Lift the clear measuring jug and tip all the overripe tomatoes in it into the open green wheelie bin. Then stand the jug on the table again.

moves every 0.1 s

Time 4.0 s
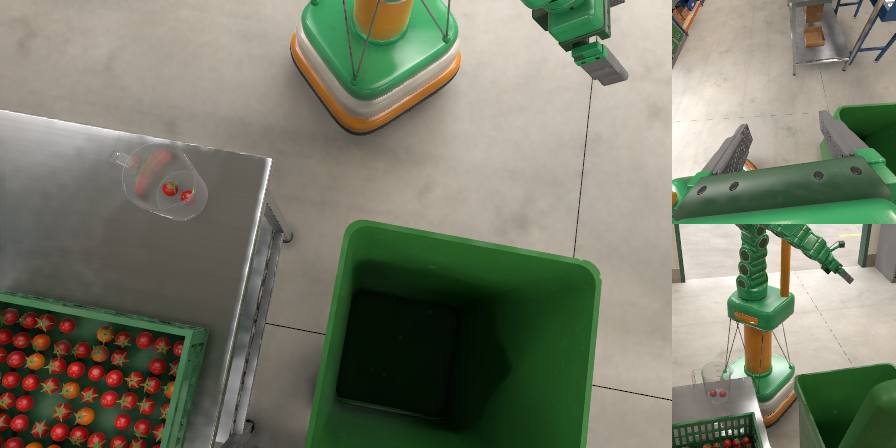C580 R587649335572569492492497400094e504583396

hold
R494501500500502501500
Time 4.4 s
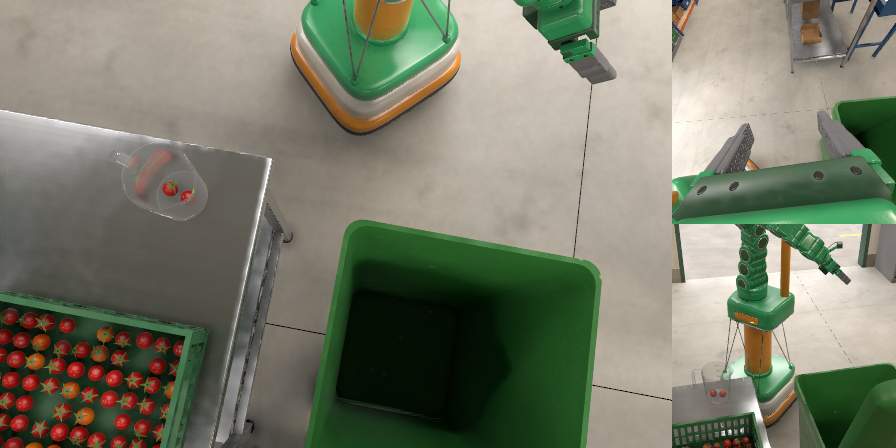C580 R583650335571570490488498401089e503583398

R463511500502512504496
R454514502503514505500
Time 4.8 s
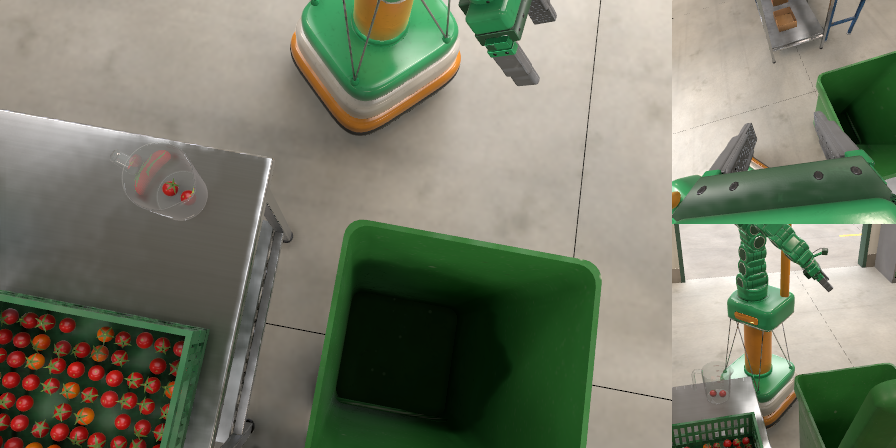C580 R563656335562575477466499406081e496581407

R446514502501517505496
R446514502501517505500e486497525
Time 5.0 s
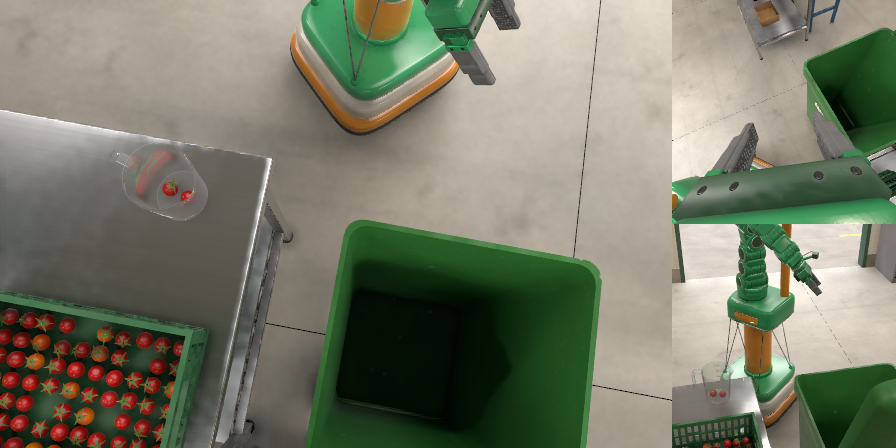C580 R551659335557577470455498411077e493580413

R445514500501518504496
R446516502501518504500
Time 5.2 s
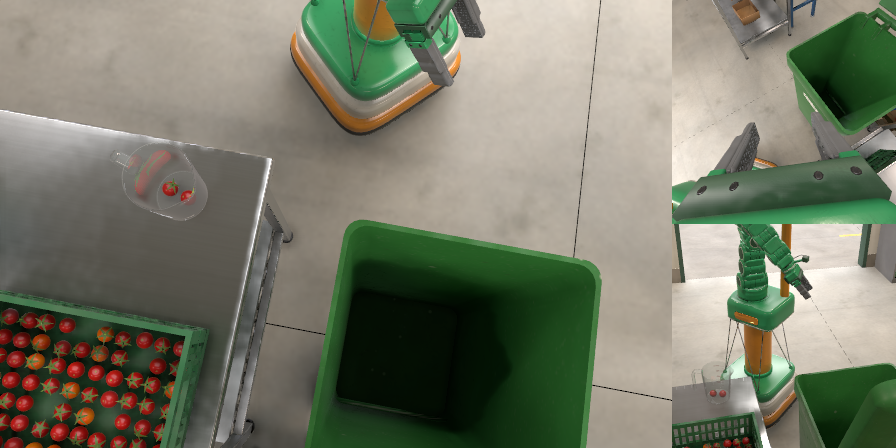C580 R539662335550578463443498418073e489580418

R445516502501518504496
R446514501500518503500
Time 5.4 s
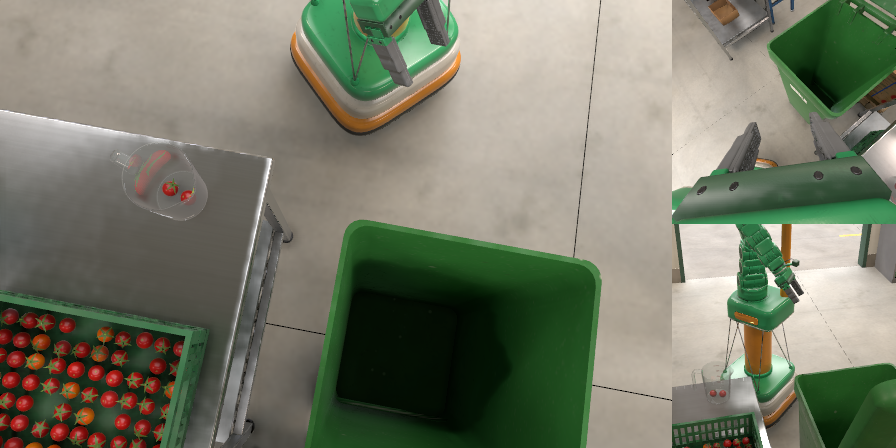C580 R527666335543579457433497426069e487579422

R446514502500518502496
R445514502499518502500
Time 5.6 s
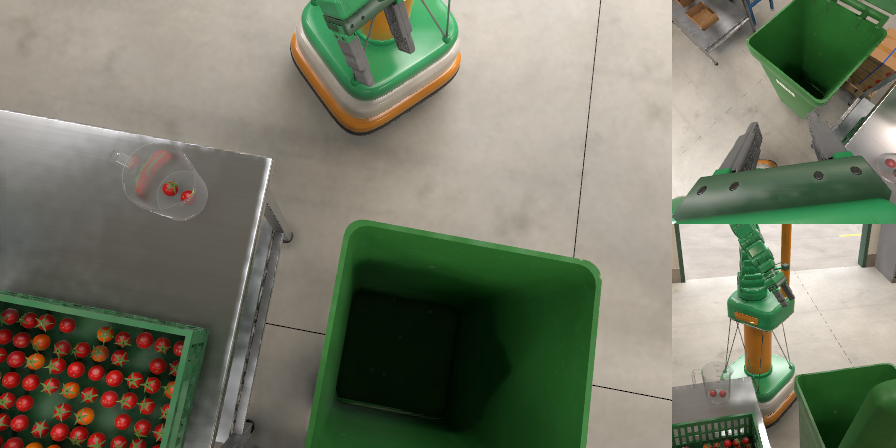C580 R519668335538579453426496433065e485580426

R445514502498518502496
R445514501498518502500
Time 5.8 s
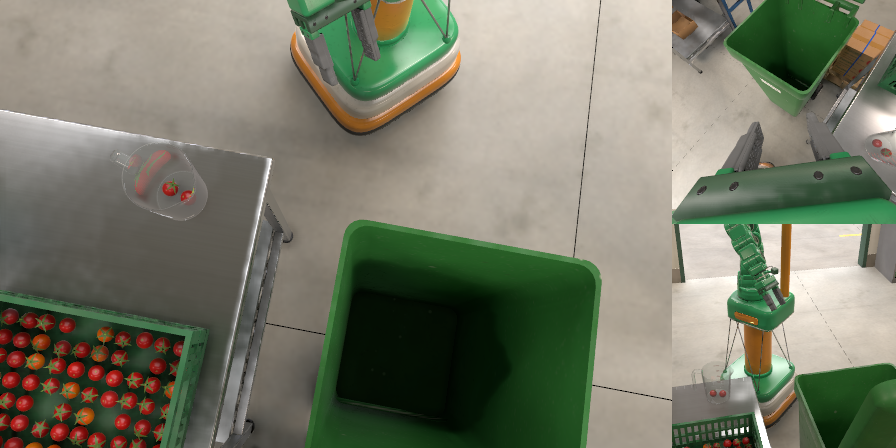C580 R504672336529579446416494446061e483580429

R446514502498518501496
R445514501497518501500
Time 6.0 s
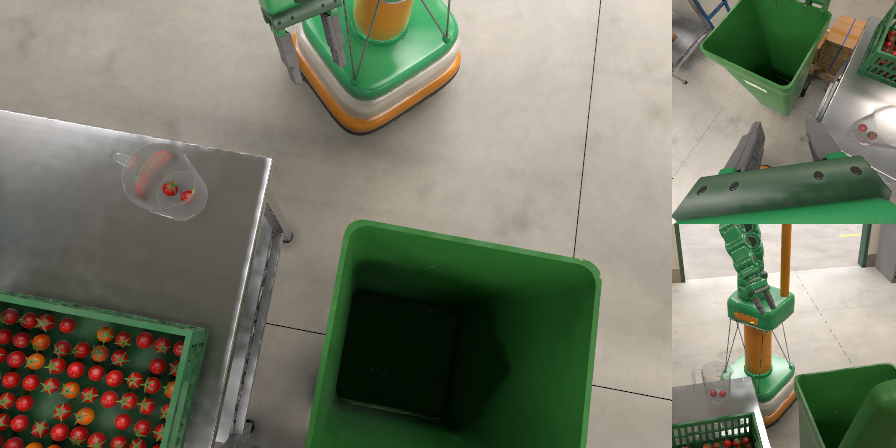C580 R495674336523578442411493455057e480582431

R446514502496518501496
R445513502496518500500
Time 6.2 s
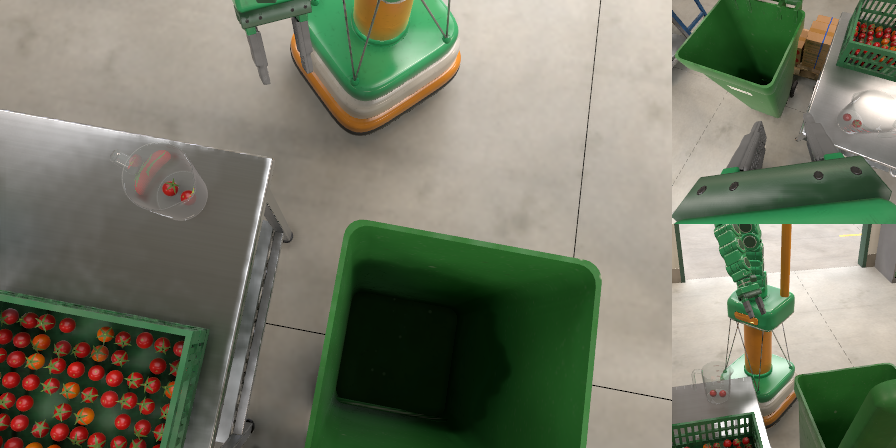C580 R481678337513576436405492471053e477584433

R445513502495517500496
R444513501494517500500
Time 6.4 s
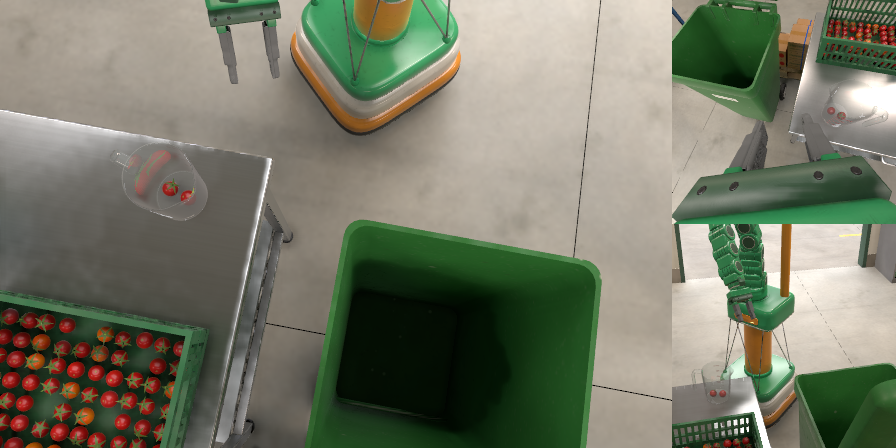C580 R468681337506573432402492483049e472587434

R445513502494517499496
R445513502494517499500
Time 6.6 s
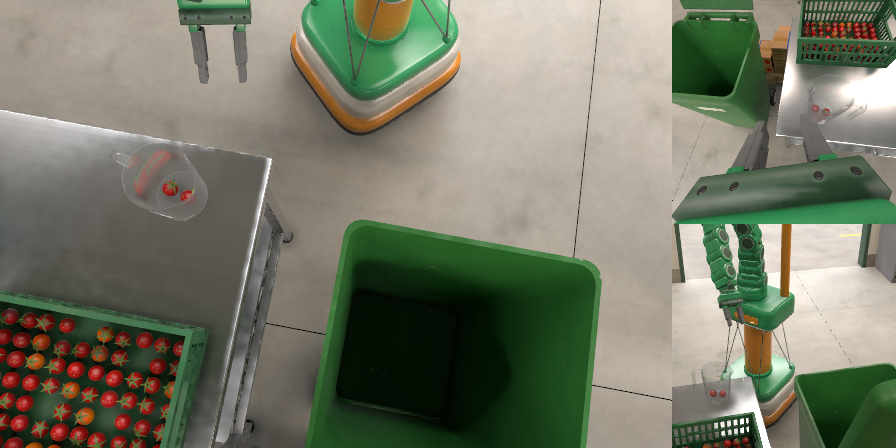C580 R456683337498570429400493496045e466590436

R446513502493517499496
R446514503493517498500
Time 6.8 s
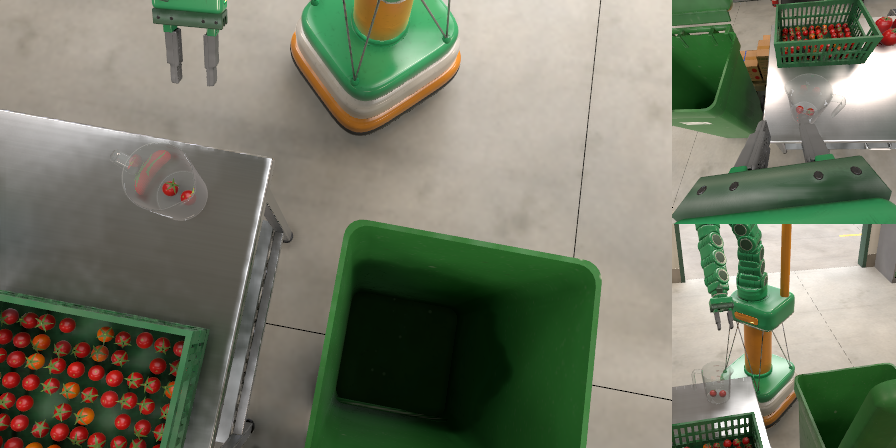C580 R445686338490566426401494508041e460595438

R446513503492517498497
R449515502492516499500e471530508
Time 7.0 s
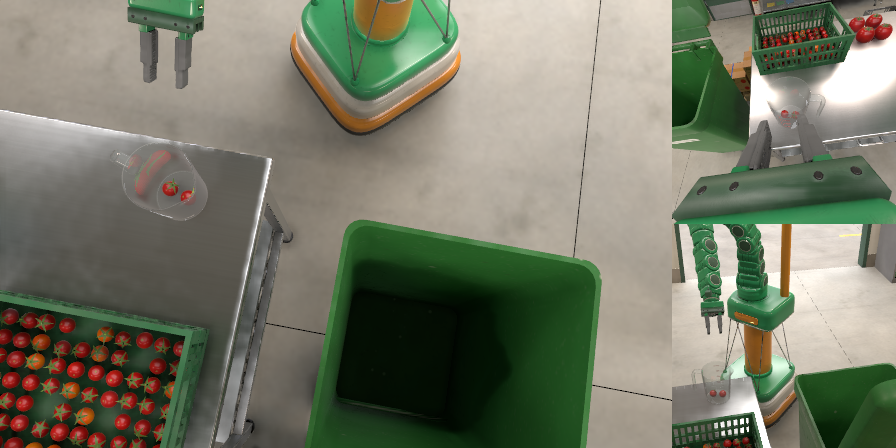C580 R433689338482562424402497521038e454601440

R452519501492515499500e471535506
R458525500492513498500e470541506
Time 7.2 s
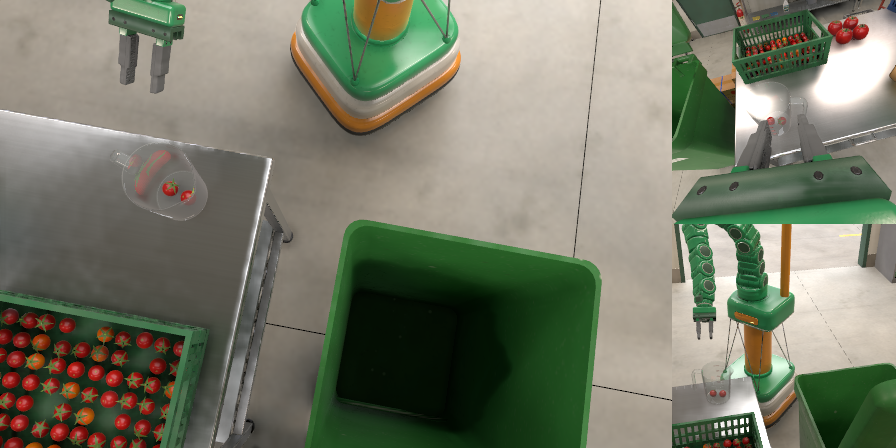C580 R423694338475558423405499531038e447608442

R466529499491512498500e472547506
R475532498493511499500e476549504
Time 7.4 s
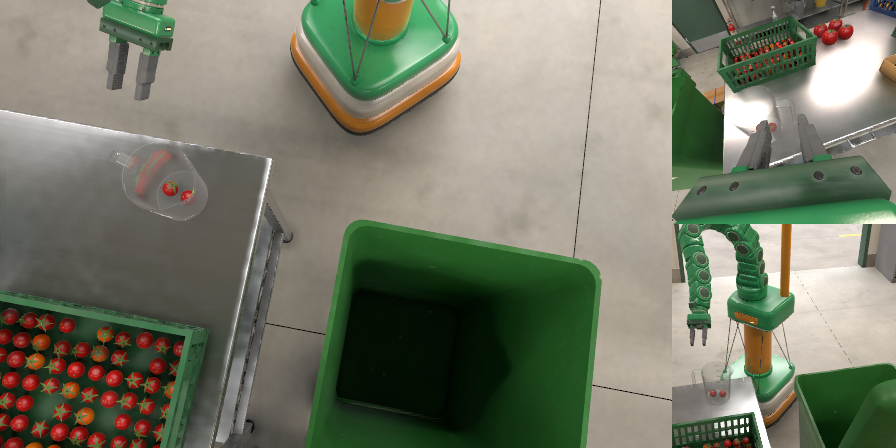C580 R416700338469554421408503539038e441618443

R486532497495508499497e482547502
R493527496496505499500e488537499
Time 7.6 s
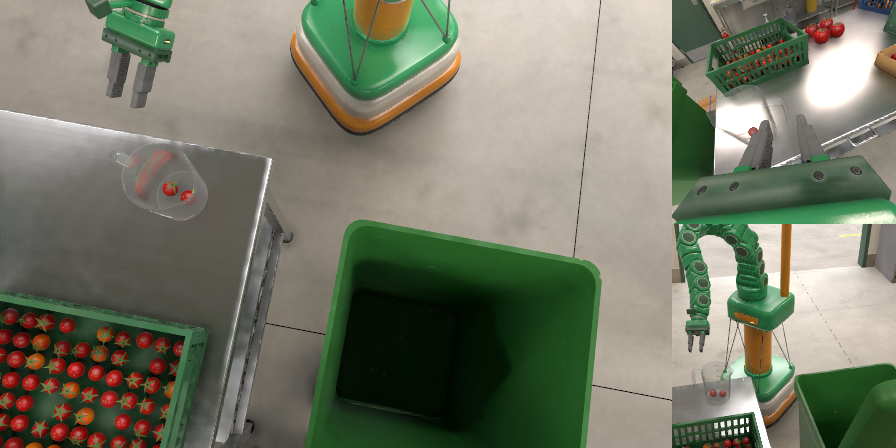C580 R414707338466551421410505543035e437628444

R497521497497503500500e492525496
R498512498e497512496
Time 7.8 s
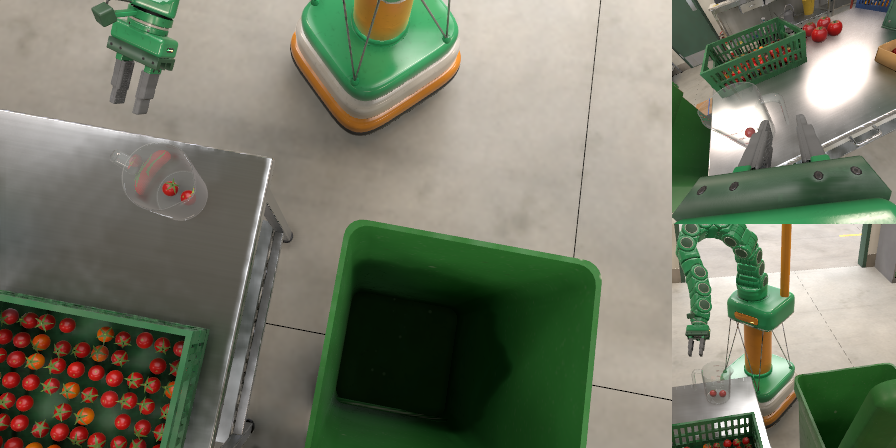C580 R413711337464550421411506545035e435634444

R500504499500501500500e499504498
Re501500499
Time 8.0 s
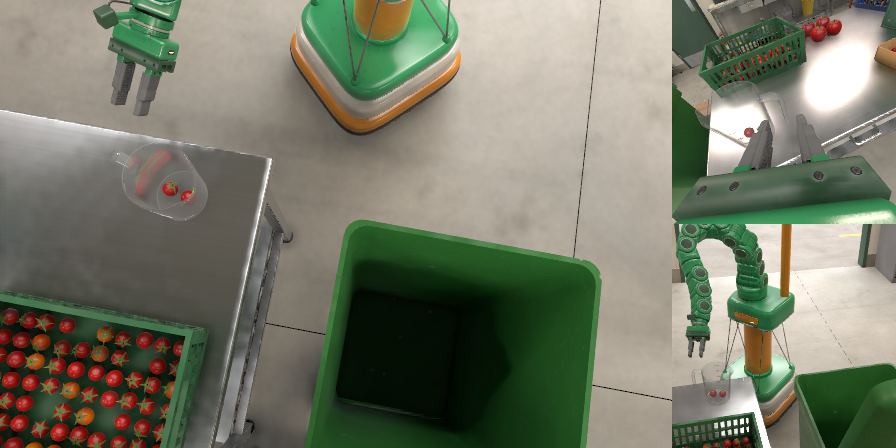C580 R413711337464550421411506545035e435635443

hold
hold
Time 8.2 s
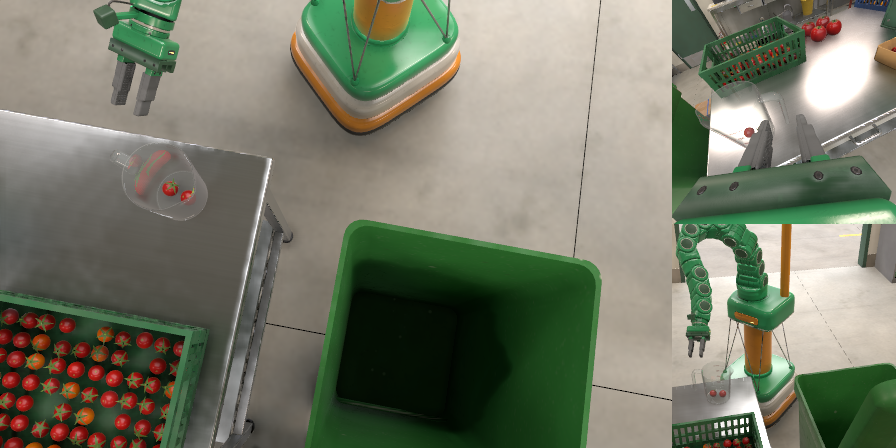C580 R413711337464550421411506545035e435635443

R499504498
R499511495e497504490
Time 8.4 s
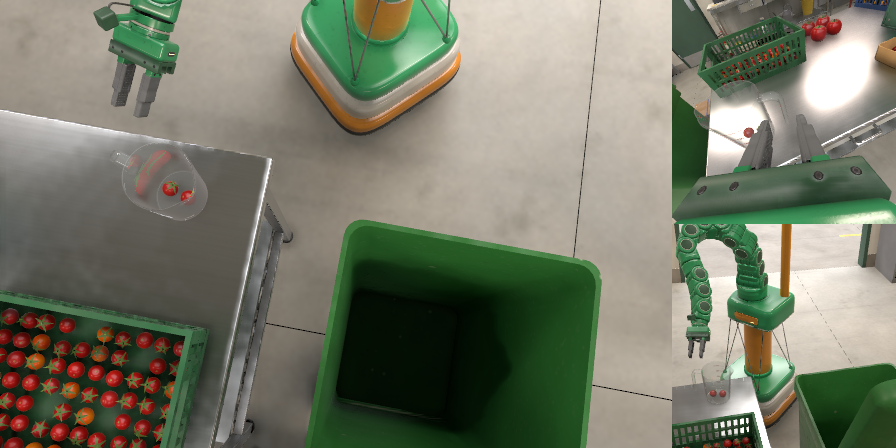C580 R413712337464550421411506545035e435635443

R498517491e496508483
R496521485e495511477
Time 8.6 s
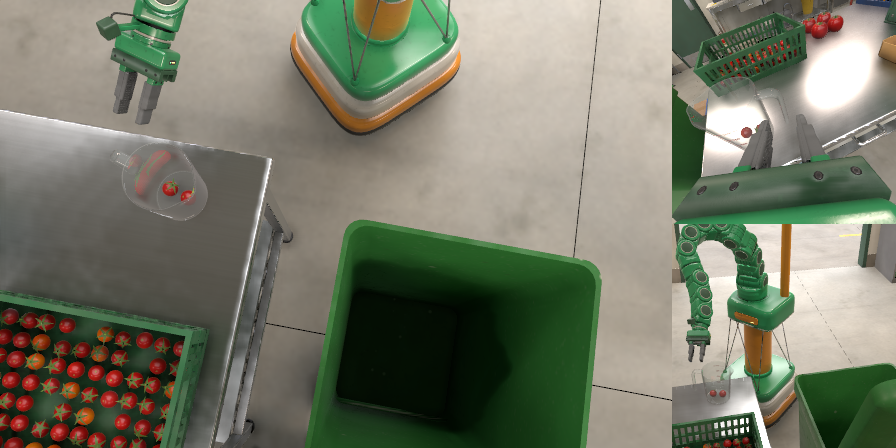C580 R412715335464550421411506545035e434637439

R494520481e495513474
R492517479e497511473
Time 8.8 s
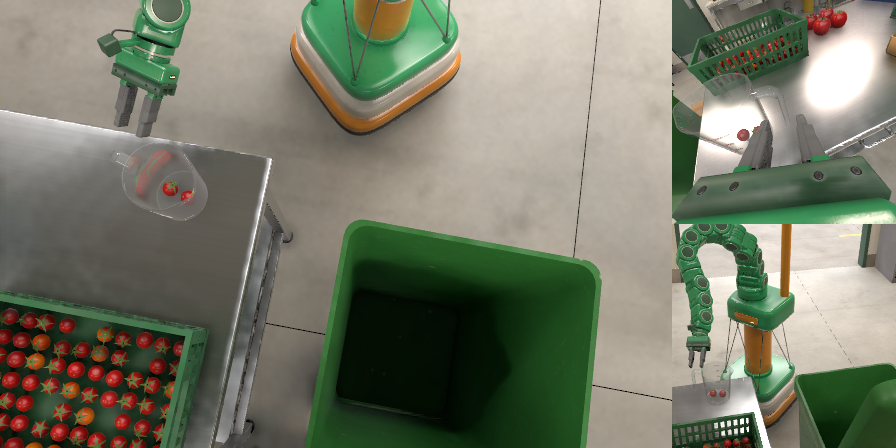C580 R411721330464550421411506545035e433640434

R491514480e498507473
R491511482e499506476
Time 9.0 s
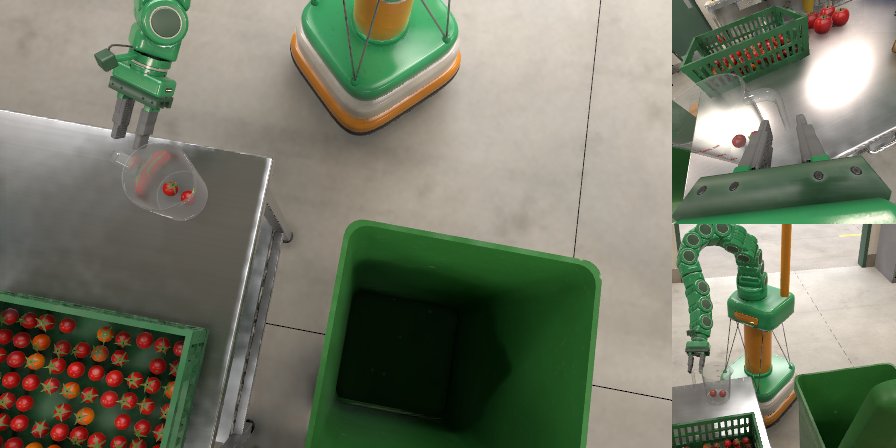C580 R409724325464550421411506545035e432642428

R493510483e500508481
R494508485e500506482
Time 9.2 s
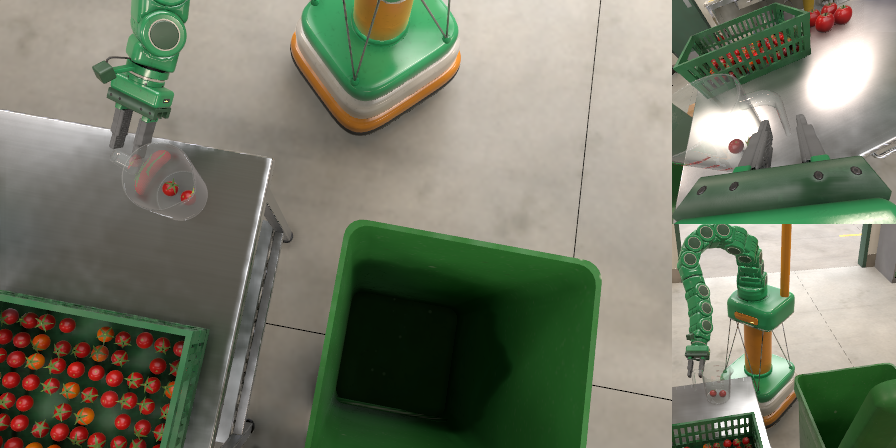C580 R407726323464550421411506545035e432644424

R494507486e500502480
R494508486e500503481
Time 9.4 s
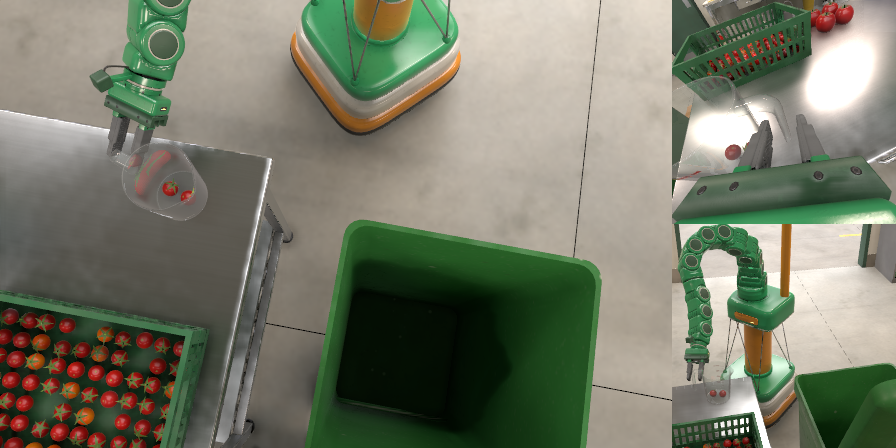C580 R406728319464550421411506545035e432644420

R496508488e501506486
R496506492e501506491
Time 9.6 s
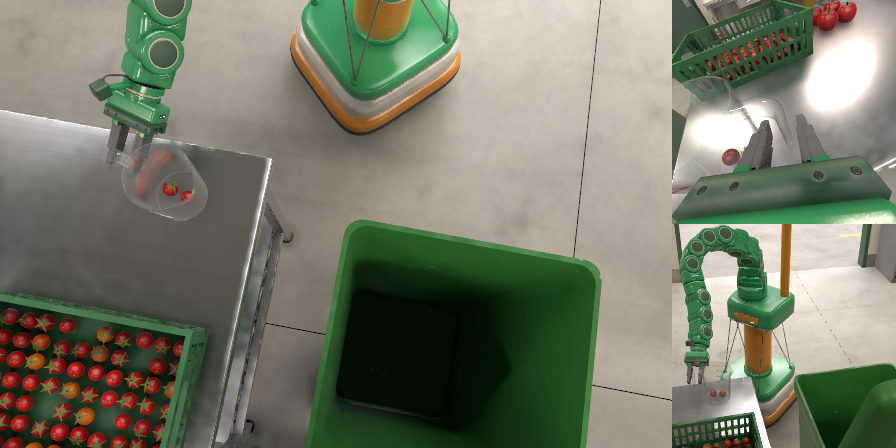C580 R405730316464550421411506545035e432646416

R497503495e500503495
hold
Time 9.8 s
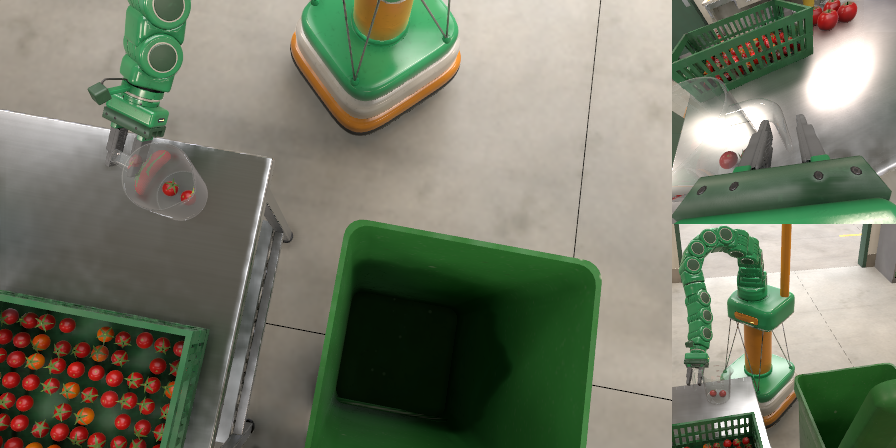C580 R404730316464550421411506545035e432647415

hold
R500499500500500500465
hold
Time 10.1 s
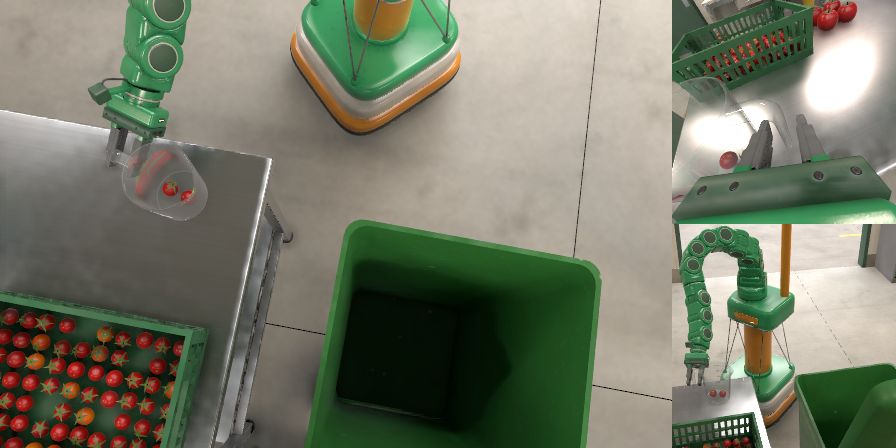C580 R404730316464550421411506545035e432647415

R500500499
hold
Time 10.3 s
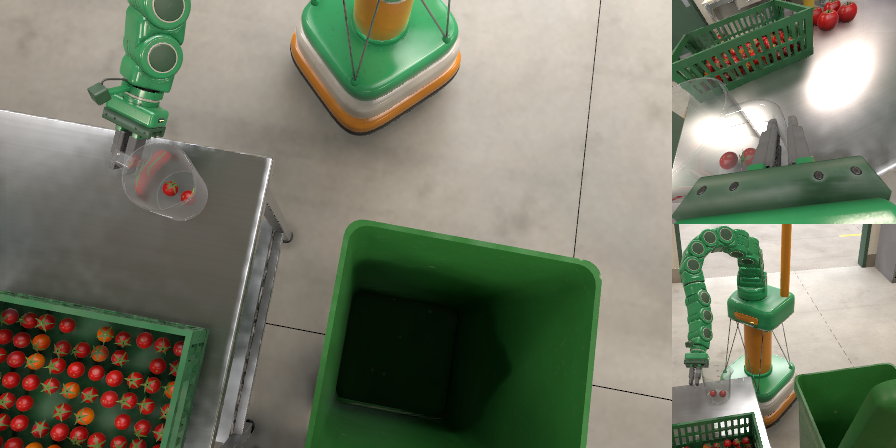C580 R404730315464550421411506545013e432647415

hold
hold
R500496500
